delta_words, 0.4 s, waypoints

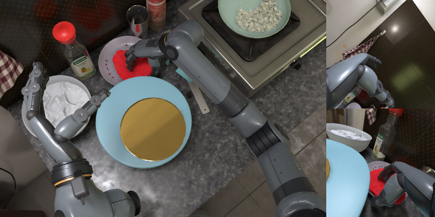R -63 945 439, -17 96 -23, -92 -7 39, 58, tips 17 6 124, 26 79 125, 6 83 125, -16 85 121. L -154 510 210, 34 1 94, 94 5 -34, 96, tips 17 13 122, 29 -106 124, 6 -107 125, -18 -107 121. Camera 977, 1 95 31, 100 -1 0

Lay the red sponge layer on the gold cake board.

R right 9 down 2 near 3 tipaway 0 close 8t500500500i499492500m500493499r501484500 L away 1
